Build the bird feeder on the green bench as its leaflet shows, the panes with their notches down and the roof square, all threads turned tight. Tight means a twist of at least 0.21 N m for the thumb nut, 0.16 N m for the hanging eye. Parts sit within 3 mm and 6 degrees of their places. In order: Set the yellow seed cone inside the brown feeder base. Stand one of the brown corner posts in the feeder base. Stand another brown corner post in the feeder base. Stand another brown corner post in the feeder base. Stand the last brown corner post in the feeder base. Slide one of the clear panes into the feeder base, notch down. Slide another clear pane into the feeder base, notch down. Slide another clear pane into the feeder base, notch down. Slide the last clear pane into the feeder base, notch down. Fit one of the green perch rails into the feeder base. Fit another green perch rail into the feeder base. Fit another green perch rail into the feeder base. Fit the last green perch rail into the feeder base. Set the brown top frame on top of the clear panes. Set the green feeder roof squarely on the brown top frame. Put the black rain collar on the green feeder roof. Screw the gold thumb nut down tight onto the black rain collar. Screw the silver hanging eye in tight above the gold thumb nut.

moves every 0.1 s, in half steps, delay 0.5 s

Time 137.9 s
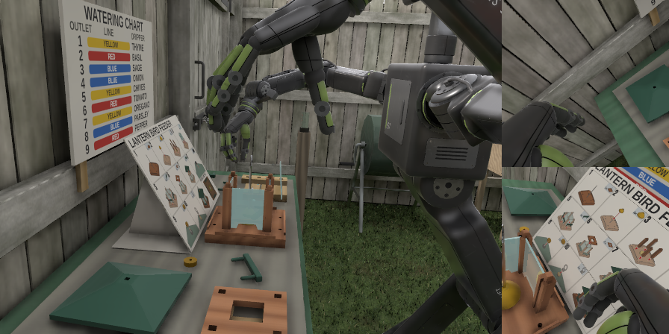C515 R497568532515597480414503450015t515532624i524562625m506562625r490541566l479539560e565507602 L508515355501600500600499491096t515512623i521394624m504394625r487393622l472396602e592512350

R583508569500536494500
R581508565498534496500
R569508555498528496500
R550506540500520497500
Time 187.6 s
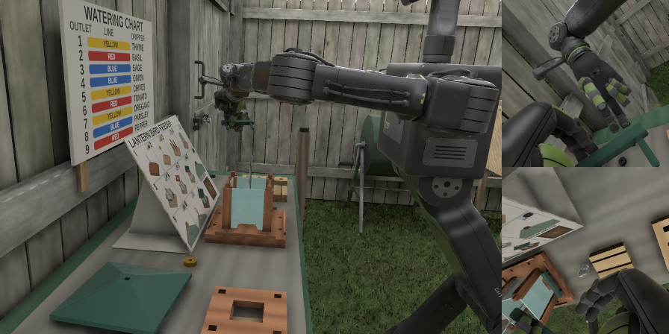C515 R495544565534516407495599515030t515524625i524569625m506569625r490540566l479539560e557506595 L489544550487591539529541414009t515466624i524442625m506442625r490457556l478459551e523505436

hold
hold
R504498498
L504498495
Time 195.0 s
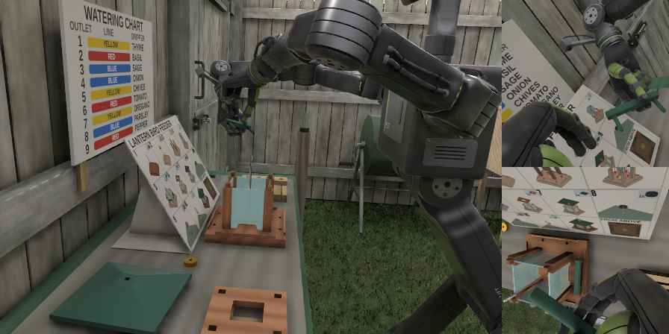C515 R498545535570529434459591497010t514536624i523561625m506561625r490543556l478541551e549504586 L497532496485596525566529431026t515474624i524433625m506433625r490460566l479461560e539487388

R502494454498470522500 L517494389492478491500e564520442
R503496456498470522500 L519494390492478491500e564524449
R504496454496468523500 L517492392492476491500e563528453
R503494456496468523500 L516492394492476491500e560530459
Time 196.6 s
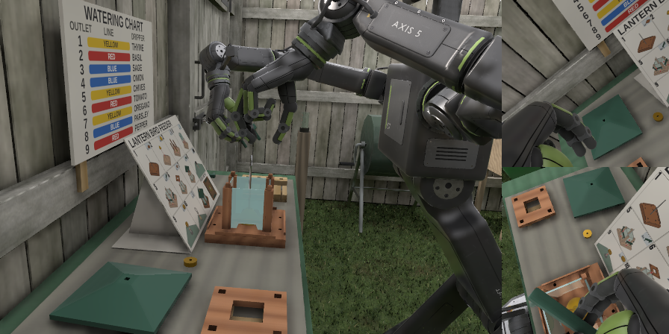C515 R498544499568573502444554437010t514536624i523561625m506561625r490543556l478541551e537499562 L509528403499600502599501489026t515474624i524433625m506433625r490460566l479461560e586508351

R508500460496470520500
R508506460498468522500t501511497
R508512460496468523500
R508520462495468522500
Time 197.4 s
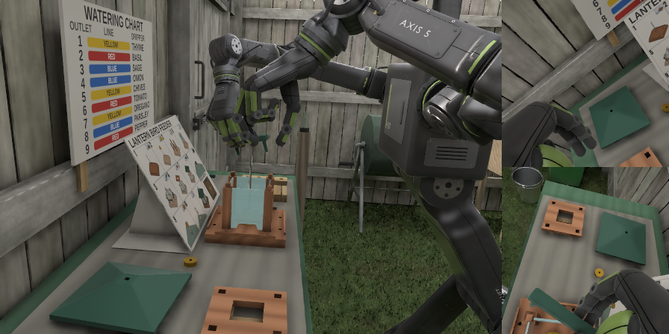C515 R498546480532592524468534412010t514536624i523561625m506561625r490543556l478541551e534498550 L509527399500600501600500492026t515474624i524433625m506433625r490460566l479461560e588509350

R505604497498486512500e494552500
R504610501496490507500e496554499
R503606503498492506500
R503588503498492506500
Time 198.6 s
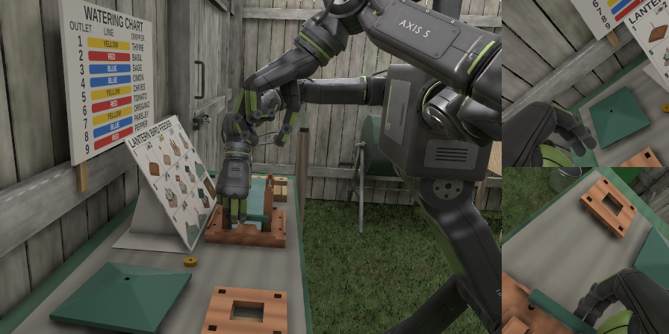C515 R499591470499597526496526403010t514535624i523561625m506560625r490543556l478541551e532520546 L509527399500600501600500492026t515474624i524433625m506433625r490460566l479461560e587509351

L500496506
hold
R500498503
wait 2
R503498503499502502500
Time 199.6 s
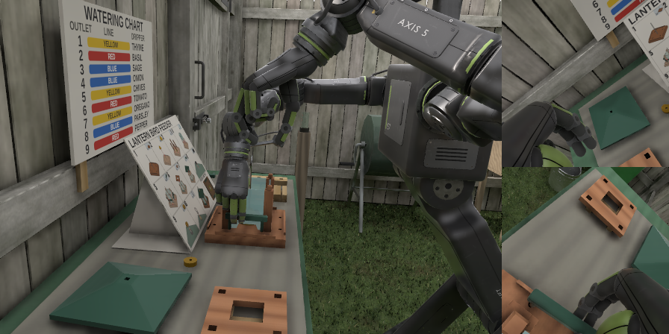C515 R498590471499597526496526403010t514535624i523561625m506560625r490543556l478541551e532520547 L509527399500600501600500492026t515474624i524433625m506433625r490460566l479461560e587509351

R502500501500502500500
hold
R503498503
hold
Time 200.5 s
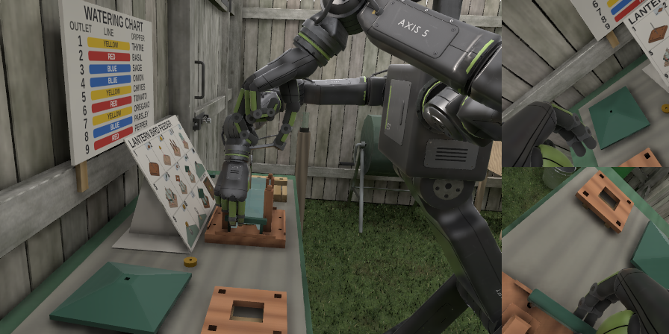C515 R498592471499597525492525404010t514535624i523561625m506560625r490543556l478541551e532520547 L509527399500600501600500492026t515474624i524433625m506433625r490460566l479461560e587509351

R502506501
hold
hold
hold
R503502500501500498500
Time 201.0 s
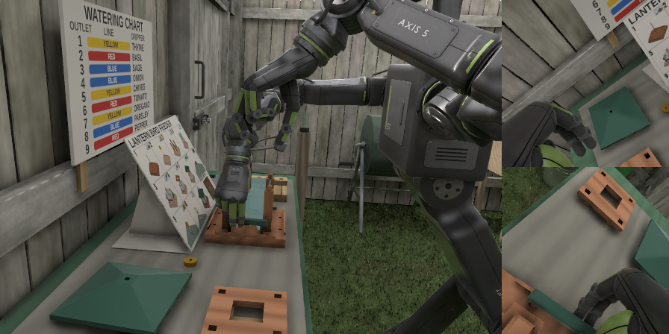C515 R498593471499597526491526404010t514535624i523561625m506560625r490543556l478541551e532521547 L509527399500600501600500492026t515474624i524433625m506433625r490460566l479461560e587509351

R503506500504498498500
R503510500
R502508501503500500500t501510497i499495499m500494498
R503504503t500503499i500498499m500498499
R503500503t500499500i500501500m500501500
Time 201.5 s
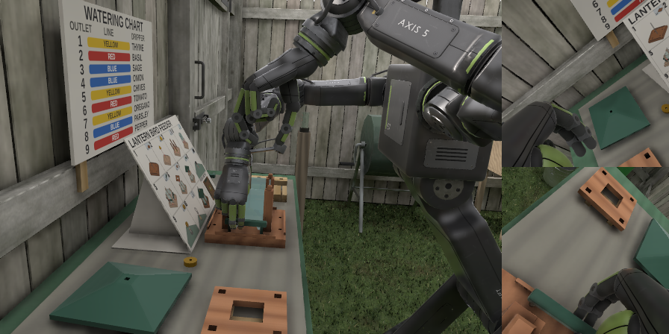C515 R498594471499597526492526404010t514535624i523561625m506560625r490543556l478541551e532521547 L509527399500600501600500492026t515474624i524433625m506433625r490460566l479461560e587509351

Rt500497500i500503500m500503500
Rt500495500i500505500m500505500
Rt500493500i500506500m500505500r500498504l500499502
Rt501495500i500507501m500503500r500499504l501498505
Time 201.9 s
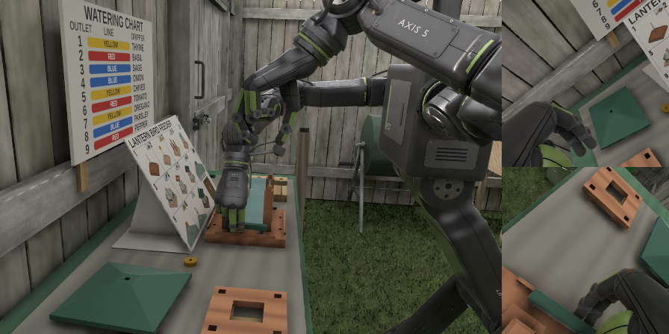C515 R498596471500596528492528404010t514535624i523561625m507561625r490543556l478541551e532523545 L509527399500600501600500492026t515474624i524433625m506433625r490460566l479461560e587509351

Ri500501501r500498507l500499503
Ri500498500r500500504l500500502
Rr500500503l500500502
R503498500r500500502
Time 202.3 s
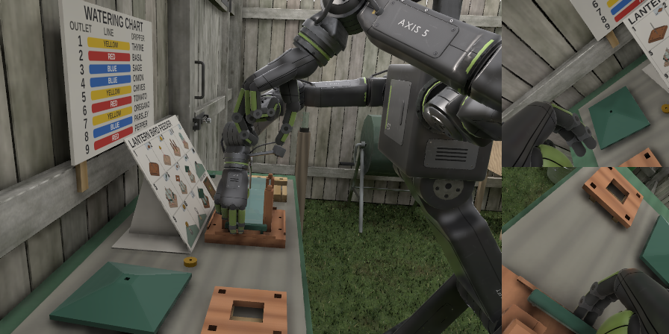C515 R498596471500596529492528404019t514531624i523565625m507565625r490543556l478541551e532523545 L509527399500600501600500492026t515474624i524433625m506433625r490460566l479461560e587509351

Rr500500502
Rr500500502l501500502
R502498501
Rr500499501
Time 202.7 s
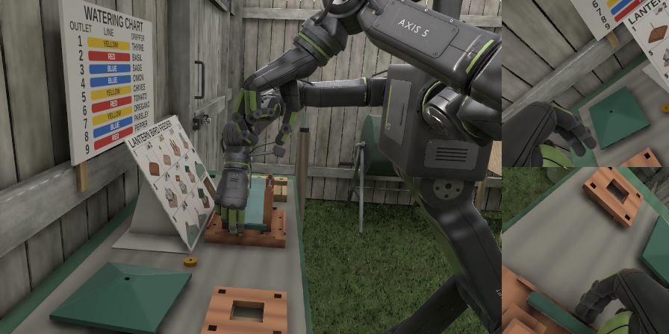C515 R498596471500596529492528404025t515527624i523567625m507567625r490541563l478540555e532523545 L509527399500600501600500492026t515474624i524433625m506433625r490460566l479461560e587509351

Rr500499501l500500501
Rl500499501
R503494500
R502472494e500478494
R502448491
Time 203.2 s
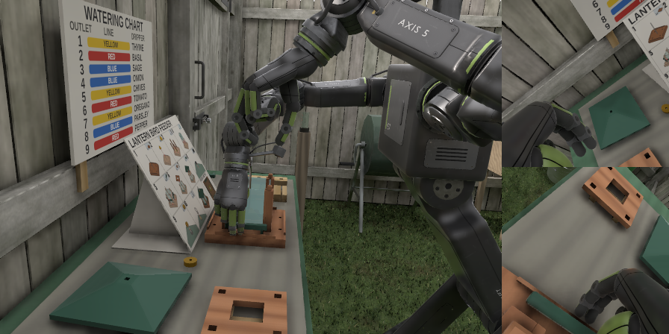C515 R498597471500596529492528404024t515527624i523566625m507567625r490541565l479540558e532523545 L509527399500600501600500492026t515474624i524433625m506433625r490460566l479461560e587509351

R502430494
R504422498
R502408501
R503406503e503448503
R502418504
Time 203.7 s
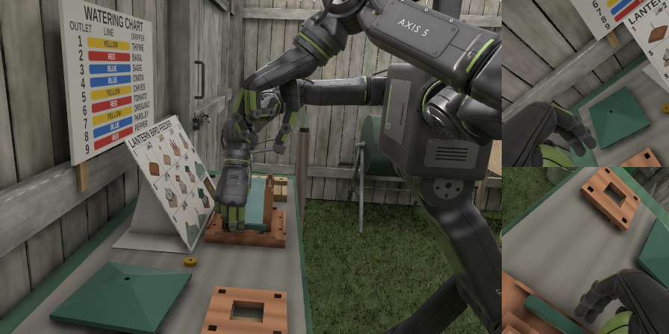C515 R498591469499596528492528404024t515527624i523566625m507567625r490540566l478539560e532519544 L509527399500600501600500492026t515474624i524433625m506433625r490460566l479461560e587508351

R503438503
R502468501
R500488503
hold
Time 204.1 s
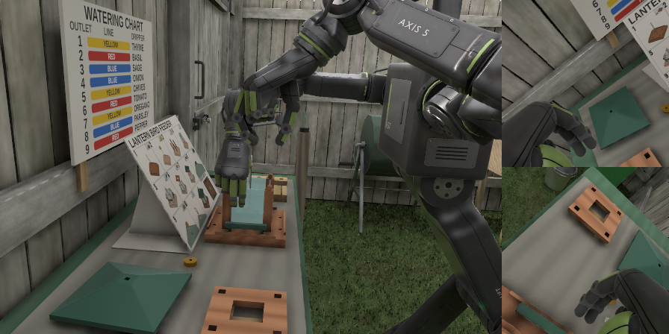C515 R498575469499596528492528404024t515527624i523566625m507567625r490540566l478539560e532512545 L509527399500600501600500492026t515474624i524433625m506433625r490460566l479461560e587508351

hold
B500499501
B500493509
B500481524
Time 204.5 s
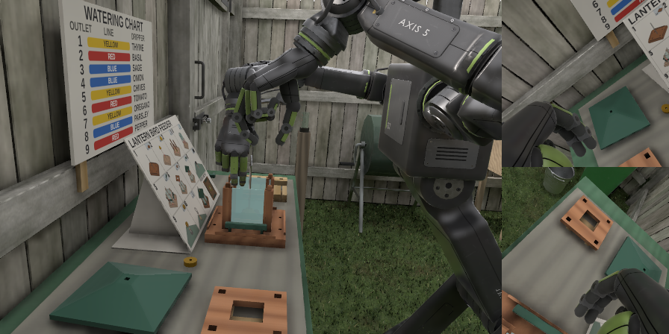C515 R498565469500596529492528404024t515527624i523566625m507567625r490540566l478539560e532505546 L509527399500600501600500492026t515474624i524433625m506433625r490460566l479461560e587509351

R503498505 B501467542
B502457555
L504492514497500500500 B502450563
B502448565
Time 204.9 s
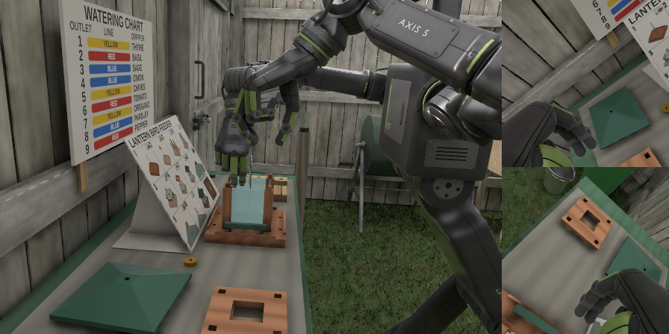C515 R498565469500596529493529404024t515527624i523566625m507567625r490540566l478539560e532505546 L510528399500600501600500493026t515474624i524433625m506433625r490460566l479461560e588509351

R503500497500498500500 B502450563
B502457555
B501466544
B501479527
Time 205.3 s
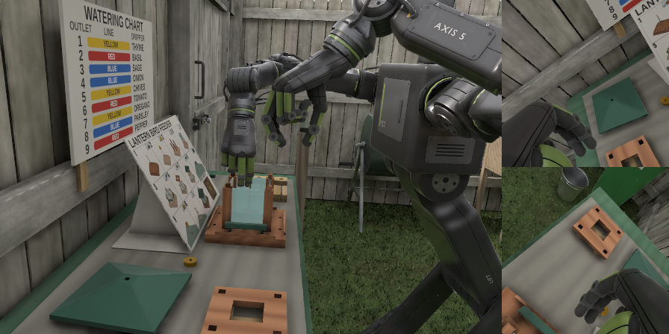C515 R501565468496596528505528404024t515527624i523566625m507567625r490540566l478539560e526505549 L522527401500600500600500506026t515474624i524433625m506433625r490460566l479461560e602508361

B500491511
hold
hold
hold
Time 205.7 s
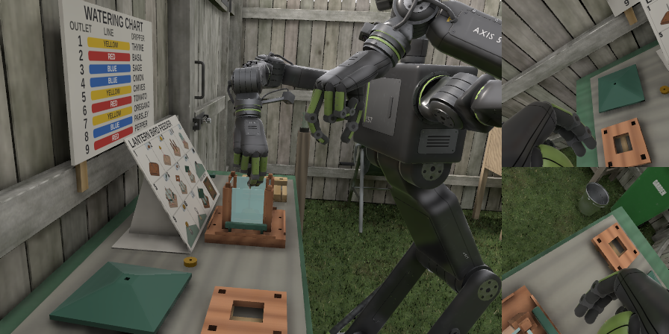C515 R506565469490596526525528407024t515527624i523566625m507567625r490540566l478539560e514505551 L539527407500600500597500525026t515474624i524433625m506433625r490460566l479461560e629509385

hold
hold
hold
hold
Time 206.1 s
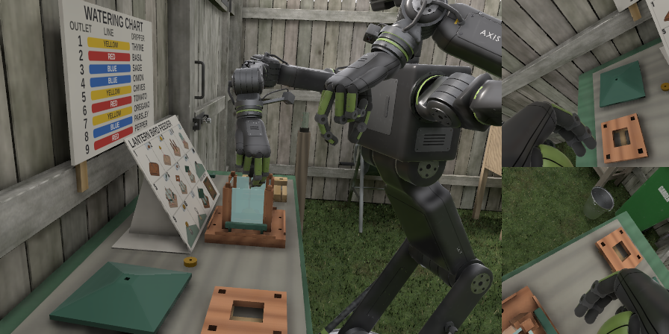C515 R507565468490596527526528408024t515527624i523566625m507567625r490540566l478539560e513505552 L541527406500600500596500527026t515474624i524433625m506433625r490460566l479461560e631509388

hold
hold
R499466510500508500500t500498500i500502500m500502500
R496434520497518500500
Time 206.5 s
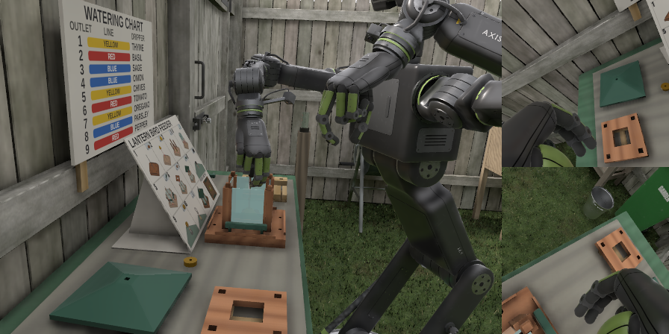C515 R507565469490596526526528408024t515527624i523566625m507567625r490540566l478539560e513505552 L541527407500600500596500527026t515474624i524433625m506433625r490460566l479461560e631508388

R492432535497528500500
R487448547497536500500
R485466552497538500500e500464552
R483478554497538500500
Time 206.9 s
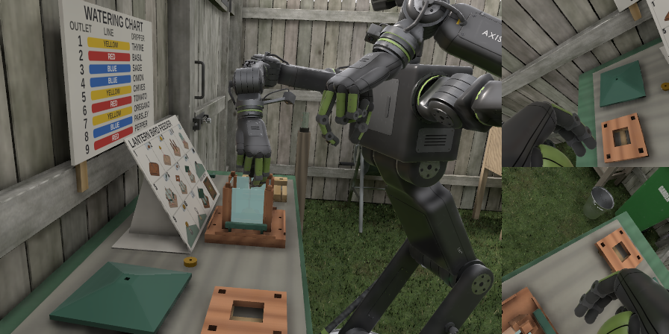C515 R507564469490596527526529408025t515527624i523566625m507567625r490540566l478539560e513505552 L541527406500600500596500527026t515474624i524433625m506433625r490460566l479461560e631509388

R483488554497538500500
R485494555497538500500
R485496558497538500500
R485498558497538500500e509482552
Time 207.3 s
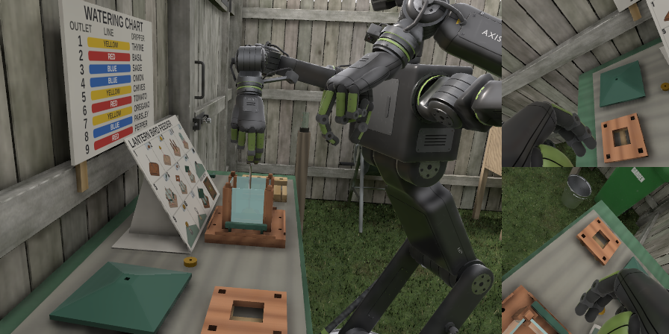C515 R504551478496596526500526404028t515525624i523568625m507569625r490540566l478539560e512495564 L541527407500600500596500527026t515474624i524433625m506433625r490460566l479461560e631508388

R484498557497538500500
R484498557497538500500
R484498557499538502500
R482498558499538502500
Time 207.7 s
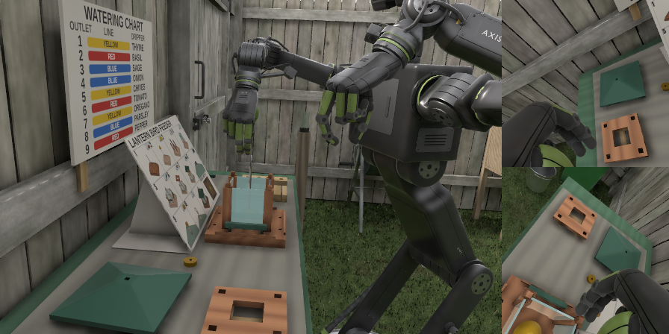C515 R500550489503597524472524407028t515525624i523568625m507569625r490540566l478539560e513492577 L541527407500600500596500527026t515474624i524433625m506433625r490460566l479461560e631508388

R482498558497538500500
R484498560497538500500e517490543
R484500560499538502500e518488538
R484498560499538502500
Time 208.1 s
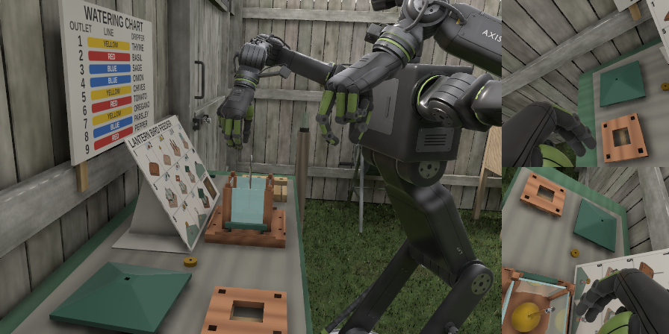C515 R497550501509598520446521418028t515525624i523568625m507569625r490540566l478539560e516489588 L541527407500600500596500527026t515474624i524433625m506433625r490460566l479461560e631508388

R485498558499538502500
R484498560500538503500
R484498560500536503500
R483498561499538504500
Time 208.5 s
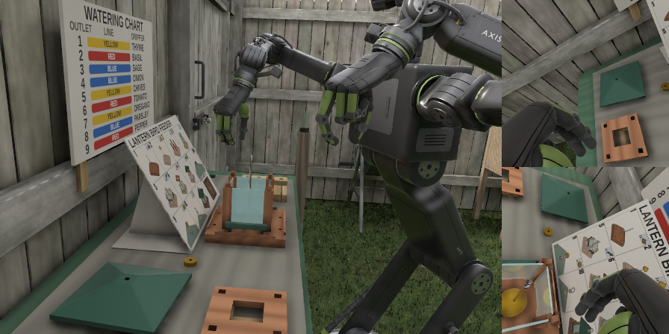C515 R493550514513598515425519437028t515525624i523568625m507569625r490540566l478539560e519487598 L541527407500600500596500527026t515474624i524433625m506433625r490460566l479461560e631509388

R483500561499538504500e518496531
R483498561500538503500
R486498561500538503500
R486500561500538503500
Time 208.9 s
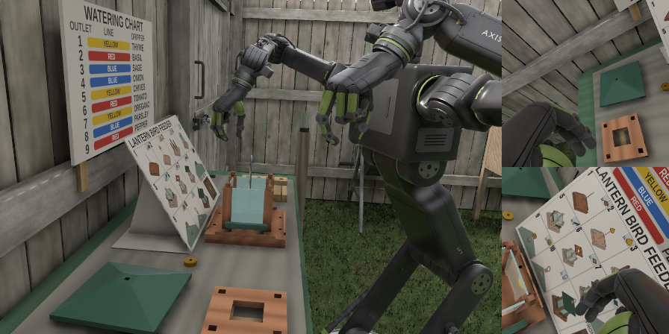C515 R489550526515598510410517461028t515525624i523568625m507569625r490540566l478539560e523487606 L541527407500600500596500527026t515474624i524433625m506433625r490460566l479461560e631509388

R483498561500538503500
R484498560500538503500
R484498560500538503500e515500520
R484498560500538503500e514500517
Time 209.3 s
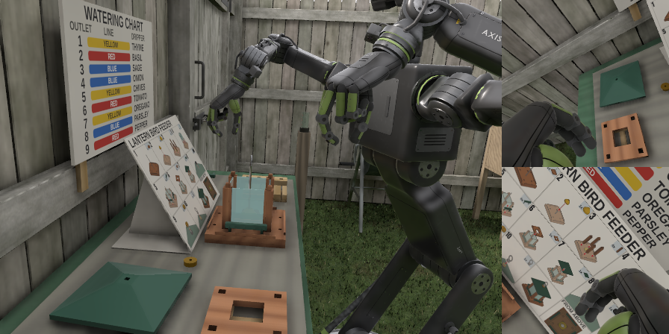C515 R486550537514599505402515485028t515525624i523568625m507569625r490540566l478539560e526487611 L541527407500600500596500527026t515474624i524433625m506433625r490460566l479461560e631509388

R484498560500538503500e511506517
R484500560500538503500e510506516
R484500560500538503500e510502513
R486498561503538503500
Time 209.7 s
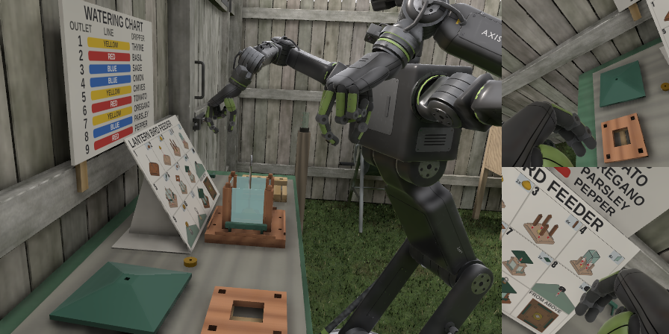C515 R482550551512599500402512517028t515525624i523568625m507569625r490540566l478539560e530489618 L541527407500600500596500527026t515474624i524433625m506433625r490460566l479461560e631509388

R486498561503538503500
R484498560503538503500
R484500560503538503500
R484500560503538503500
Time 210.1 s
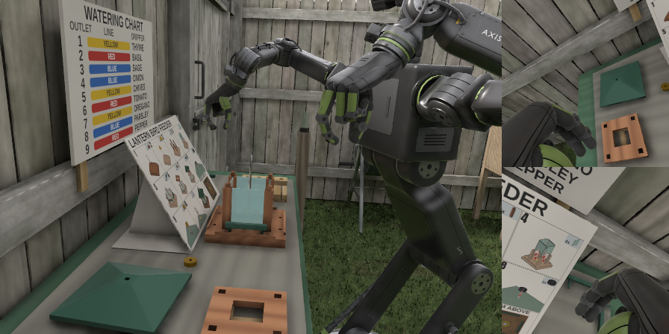C515 R478550564510599497411510544028t515525624i523568625m507569625r490540566l478539560e533490622 L541527407500600500596500527026t515474624i524433625m506433625r490460566l479461560e631508388

R484498560503538503500
R484498560502538501500e502500501
R485500558502538501500e500496497
R485498558503538503500
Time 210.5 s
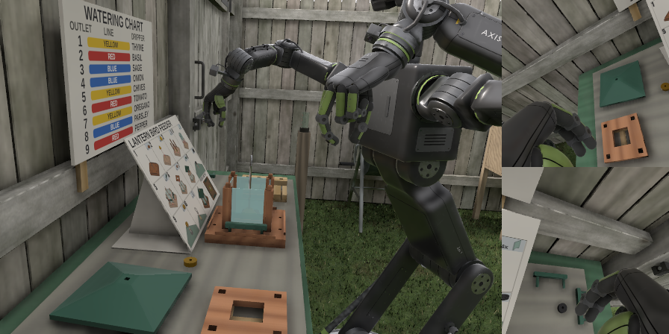C515 R474550577507600496427507568028t515525624i523568625m507569625r490540566l478539560e534491624 L541527407500600500596500527026t515474624i524433625m506433625r490460566l479461560e631509388

R485500558503538503500
R485506558503538503500
R487518557504538501500
R488530552504538501500
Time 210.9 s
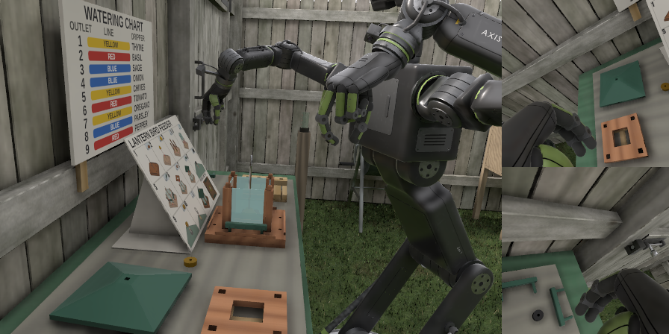C515 R471550588505600496447506584028t515525624i523568625m507569625r490540566l478539560e535492625 L541527407500600500596500527026t515474624i524433625m506433625r490460566l479461560e631509388

R488552545503536503500
R490574536503534503500
R495594525503526503500
R499604510502518501500
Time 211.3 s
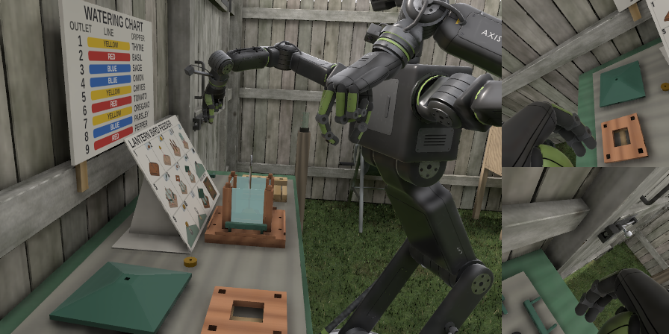C515 R466552602502600497477503597028t515525624i523568625m507569625r490540566l478539560e533493624 L541527407500600500596500527026t515474624i524433625m506433625r490460566l479461560e631509388

R503608503502514501500
R503604500502514501500e475562479
R503586500500512500500
R503564500500508500500
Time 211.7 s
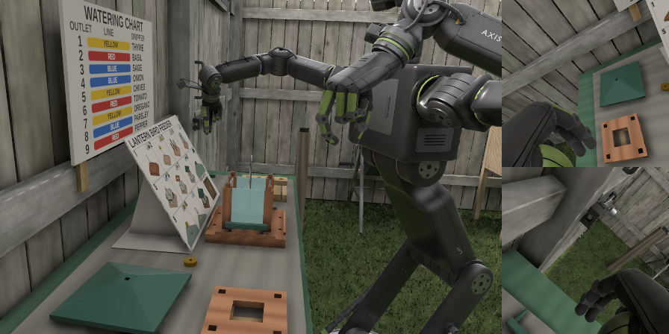C515 R464567610500600499501501600028t515525624i523568625m507569625r490540566l478539560e529500621 L541527407500600500596500527026t515474624i524433625m506433625r490460566l479461560e631509388

R503532500
R503510500
hold
hold
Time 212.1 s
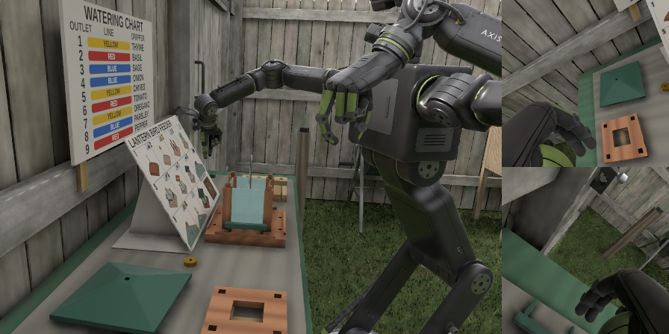C515 R464590610501600500511500599028t515525624i523568625m507569625r490540566l478539560e524512617 L541527407500600500596500527026t515474624i524433625m506433625r490460566l479461560e631509388

hold
hold
R502520501
R502542501
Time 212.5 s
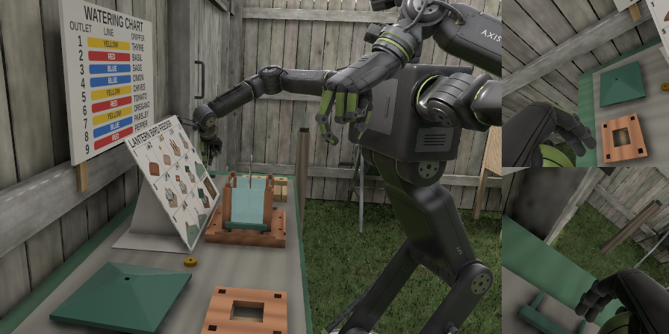C515 R464594610500600501513499599028t515525624i523568625m507569625r490540566l478539560e523514616 L541527407500600500596500527026t515474624i524433625m506433625r490460566l479461560e631509388

R502548501
R502538501
R503520500500500503500
hold
R502498501
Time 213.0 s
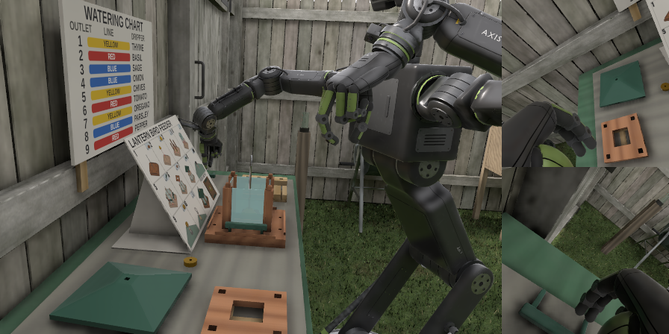C515 R464599610500600501513499599028t515525624i523568625m507569625r490540566l478539560e522516615 L541527407500600500596500527026t515474624i524433625m506433625r490460566l479461560e631509388

Rt500506500i500496500m500495500
hold
Rt500505500i500496500m500495500
Rt500504500i500496500m500495500
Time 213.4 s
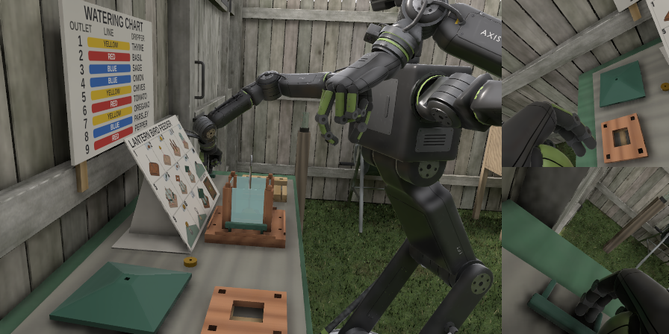C515 R464605610499600501513499599028t515525624i523568625m507569625r490540566l478539560e521519613 L541527407500600500596500527026t515474624i524433625m506433625r490460566l479461560e631509388

Rt500504500i500496500m500495500
Rt500504500i500496500m500495500
Rt500505500i500496500
Rt500499500i500495500m500500499
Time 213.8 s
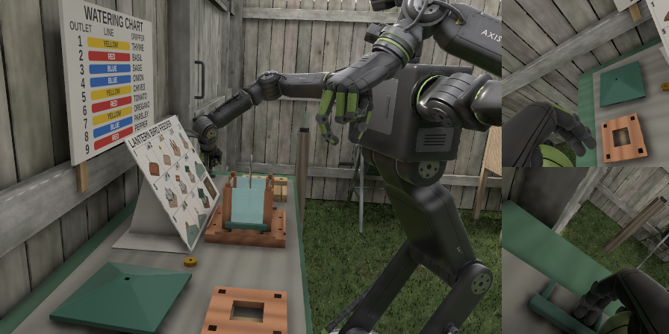C515 R464605610499600501513499599019t515530624i523565625m507564625r490540566l478539560e522519613 L541527407500600500596500527026t515474624i524433625m506433625r490460566l479461560e631509388

Rt500505498i500498499m499497498
Rt501513495i499496498m499493497r500500498l501501498
Rt502521492i498494497m499490496r500500497
Rt502521493i498491497r500500497l501500497
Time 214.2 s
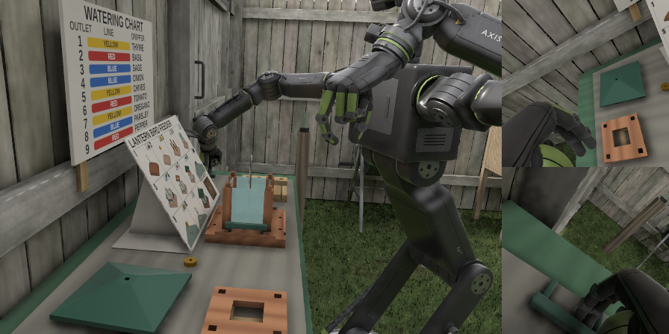C515 R464605610499600501513499599011t515533625i524560626m507559626r490540566l478539560e522519613 L541527407500600500596500527026t515474624i524433625m506433625r490460566l479461560e631509388

Rt502519493r500500497l501500498
Rm500490496r500500497l500500498
Rr500500497l500500498
Rt501518493r500500497l500500498
